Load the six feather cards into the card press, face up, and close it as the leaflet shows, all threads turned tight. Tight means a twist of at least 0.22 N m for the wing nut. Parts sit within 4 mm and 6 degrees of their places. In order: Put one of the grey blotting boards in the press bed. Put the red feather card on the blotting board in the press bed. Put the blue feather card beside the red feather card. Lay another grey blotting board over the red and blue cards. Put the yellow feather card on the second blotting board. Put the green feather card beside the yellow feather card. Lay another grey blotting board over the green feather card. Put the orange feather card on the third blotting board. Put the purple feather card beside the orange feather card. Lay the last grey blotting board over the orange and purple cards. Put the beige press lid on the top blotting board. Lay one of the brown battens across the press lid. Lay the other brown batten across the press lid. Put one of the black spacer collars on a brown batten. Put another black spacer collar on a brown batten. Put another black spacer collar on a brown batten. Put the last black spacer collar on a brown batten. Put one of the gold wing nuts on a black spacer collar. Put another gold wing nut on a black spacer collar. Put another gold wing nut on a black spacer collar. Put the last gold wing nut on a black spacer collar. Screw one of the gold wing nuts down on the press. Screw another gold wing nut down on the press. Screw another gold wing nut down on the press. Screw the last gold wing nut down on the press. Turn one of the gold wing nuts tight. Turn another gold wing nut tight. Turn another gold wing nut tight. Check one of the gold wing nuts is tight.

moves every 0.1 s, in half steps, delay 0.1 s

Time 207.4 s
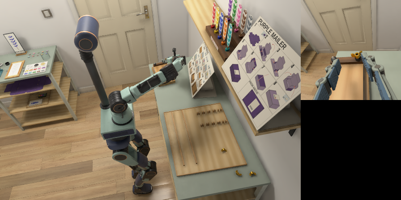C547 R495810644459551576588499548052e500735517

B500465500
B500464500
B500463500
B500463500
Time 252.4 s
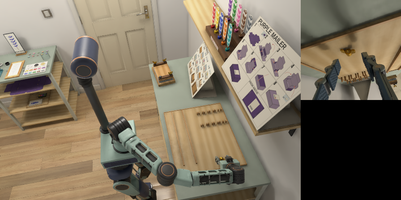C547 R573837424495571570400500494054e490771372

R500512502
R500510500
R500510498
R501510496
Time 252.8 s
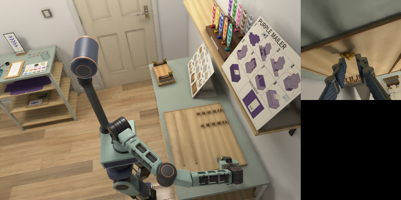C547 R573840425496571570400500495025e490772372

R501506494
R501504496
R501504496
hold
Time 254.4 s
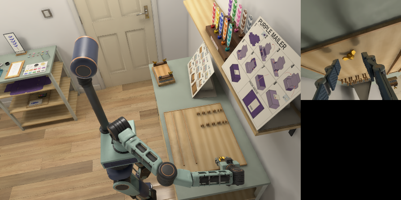C547 R573838423493573568401501489054e492770374

R502504518484464498500
R501502508492480499500
R501502504498494500500
R500506498
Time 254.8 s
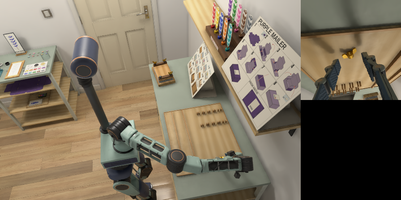C547 R574839427478580556407500463052e503767387

R500508500
R500510500
R500510498
R503508496
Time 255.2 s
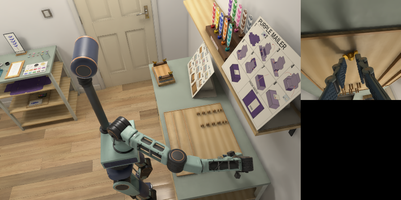C547 R574840427478580556407500463024e503768388

R503508496
R503506496
R501506496
R500504498
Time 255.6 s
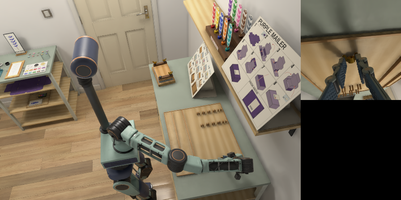C547 R574842426478580556407500463024e503769389

hold
R500498500
R500494498
R501488496
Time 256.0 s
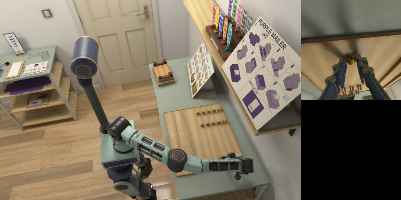C547 R574842426478580556407500463024e503769389

R503486496500500500530
R502488498
R500492500e500504500
hold
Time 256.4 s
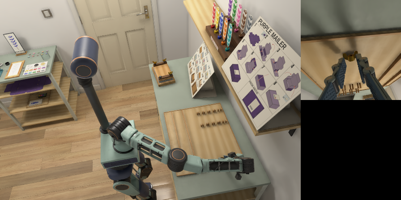C547 R575839425478580556407500463031e504768389

hold
R500500500
hold
hold
hold
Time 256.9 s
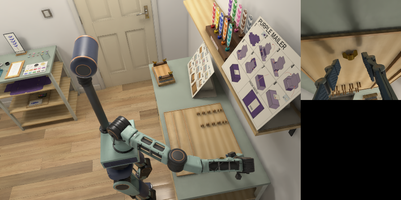C547 R574839425478580556407500463054e503768389

R497516510500508500500
R491530519500514500500
R492522513500510500500
R497506506
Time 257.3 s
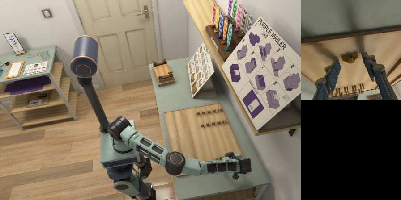C547 R573843427481580557405500469054e501769385

R500500500500502500500
hold
hold
R500500500500500500470
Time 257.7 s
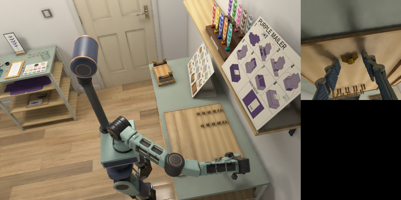C547 R573843428482580557405500470054e500770384

hold
hold
hold
hold
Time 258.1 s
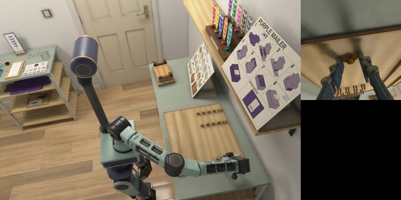C547 R573843428482580557405500470037e500770383

hold
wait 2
R492470515501506508500
R481444536502514516500
R464452570500522526500
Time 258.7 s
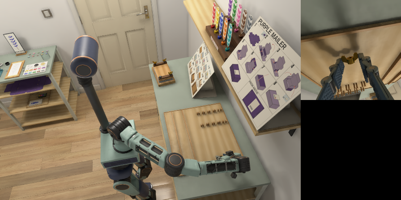C547 R572839430481579558404496474037e499768383

R450478598501528538500e497496495
R444492613502532545500
R444492613500532544500
R442490613498532544500
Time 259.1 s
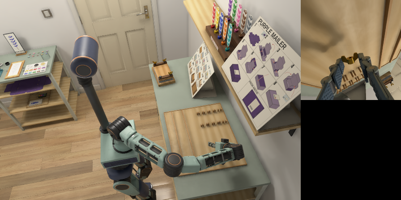C547 R562834451473573563405469495037e498765381

R444490613498530546500e510502516
R444492613498528546500e513510520
R444492613496528546500e517508525
R444492611493526548500
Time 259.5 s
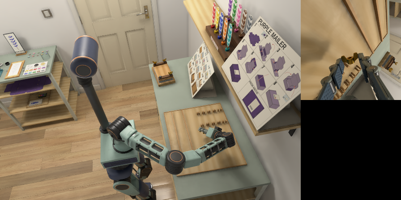C547 R549832476464564568422439516037e501765385

R446492612493524548500
R444492615491524549500
R442490613489524549500e522508543
R444490611489522549500e523512550
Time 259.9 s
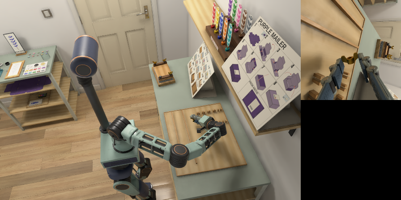C547 R537830501455553572454418533037e506765393

R446492612489520549500e525512556
R444492613487518549500e524514562
R442490613485516548500e523516570
R445490609485516548500
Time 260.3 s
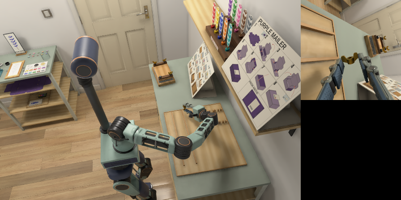C547 R525828526448542574492411545037e512768406

R444494613485516550500
R446492612483514550500
R444490611483510550500
R446492612483510550500e504528591
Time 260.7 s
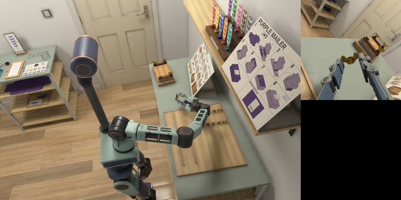C547 R512826551441530575530422555037e516771424

R447492610481510548500e498532591
R444492611481506548500
R444490611481506550500
R444492613479504550500
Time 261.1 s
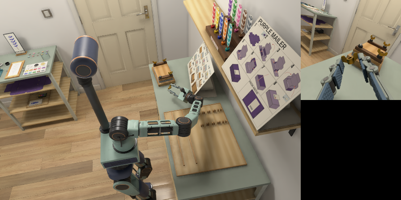C547 R500824576435518574558447563037e515777445

R446492612479502548500
R444490613479500550500
R447494608479500548500
R458504583483500536500
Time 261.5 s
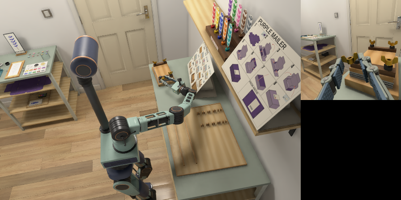C547 R487823600431505572571483569037e506783472

R472512559488500527500
R490510529494502513500
hold
R500498500500500500500
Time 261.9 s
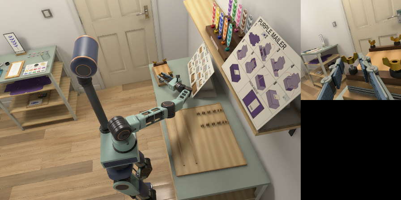C547 R482825611431499572572500569037e494789489

hold
R500500500
R500500498502500500500
R500504498507500507500
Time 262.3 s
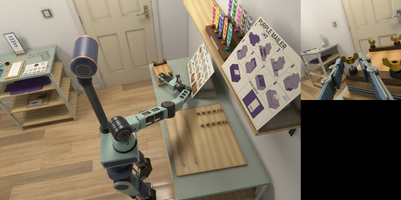C547 R482824611431499572572500569037e494789489

R498508498511500512500
R498512500509500509500
R500508500
R498506500
